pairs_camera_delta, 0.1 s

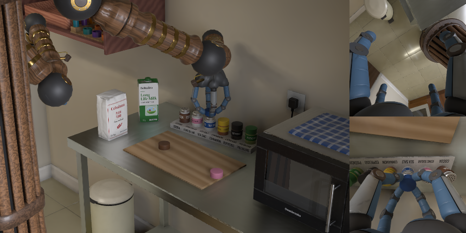R 140 -25 2267, 0 91 40, -10 -40 91, 36, tips 0 -27 177, 28 0 177, 0 28 177, -28 0 177. L -515 -82 2244, 0 92 40, 86 21 -47, 195, tips 0 110 179, 110 0 179, 0 -110 179, -110 0 179. Camera 988, 0 -92 -40

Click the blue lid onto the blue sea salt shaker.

R: position x=+0 y=+4 z=+1 rotation rx=+0.0 ry=+0.1 rz=-0.1 grip=-14 thumb thumb_x=+0 thumb_y=+21 thumb_z=-12 index index_x=-31 index_y=+0 index_z=-18 middle middle_x=+0 middle_y=-31 middle_z=-18 ring ring_x=+30 ring_y=+0 ring_z=-18 | L: position x=+0 y=+0 z=+0 rotation rx=+0.0 ry=-0.1 rz=+0.0
